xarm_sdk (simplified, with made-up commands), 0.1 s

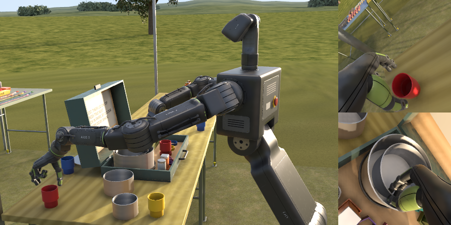R 499 43 85, -19 -17 -97, 79 56 -25, 0, tips 16 38 125, 23 52 125, 6 50 123, -10 43 56, -22 42 51. L 615 530 100, 0 0 -100, -94 -35 0, 76, tips 15 -1 124, 24 -92 126, 6 -92 125, -10 -40 66, -21 -39 59. Base. Camera -430 1301 668, 52 -82 -24, -85 -53 -2
right.set_servo_cartesian([498.8, 43.5, 85.1, -165.3, 1.8, 125.7])
right.set_gripper_position(0)
right.move_thumb(16.1, 37.8, 124.5)
right.move_index(23.4, 52.2, 125.2)
right.move_middle(5.6, 50.1, 123.5)
right.move_ring(-10.0, 43.1, 55.6)
right.move_little(-21.8, 41.8, 51.0)
left.set_servo_cartesian([614.8, 530.2, 100.2, -179.7, 0.0, -69.2])
left.set_gripper_position(669)
left.move_thumb(14.5, -1.5, 124.3)
left.move_index(23.7, -92.2, 125.5)
left.move_middle(6.3, -91.9, 125.4)
left.move_ring(-10.2, -39.9, 65.9)
left.move_little(-21.4, -39.4, 59.1)
base.move(0.0, 0.0, 0.0)

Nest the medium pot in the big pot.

right.set_servo_cartesian([499.5, 44.4, 85.1, -165.1, 1.9, 125.5])
right.set_gripper_position(5)
right.move_thumb(16.1, 35.7, 124.6)
right.move_index(23.4, 54.2, 125.3)
right.move_middle(5.6, 52.1, 123.5)
right.move_ring(-10.1, 43.4, 55.5)
right.move_little(-21.4, 41.7, 50.9)
left.set_servo_cartesian([614.6, 530.0, 100.3, -179.7, 0.0, -69.2])
left.set_gripper_position(666)
left.move_thumb(14.6, -1.6, 124.3)
left.move_index(23.6, -92.3, 125.4)
left.move_middle(6.3, -92.1, 125.4)
left.move_ring(-10.3, -39.8, 65.9)
left.move_little(-21.1, -39.5, 59.1)
base.move(0.0, -0.2, 0.0)
